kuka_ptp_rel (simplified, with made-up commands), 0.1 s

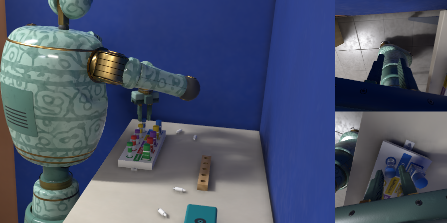R joints 76 30 -84 109 109 -111 50, 412 -93 91, 0 1 -100, 90 -43 0, 30. L joints 97 53 -94 121 123 -107 -66, 400 221 176, 0 1 -100, 22 -98 -1, 28. Torso joints 373. Base. Camera -1013 -1267 731, 77 56 -31, 61 -79 5

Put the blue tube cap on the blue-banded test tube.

R: GRIP(35.6)
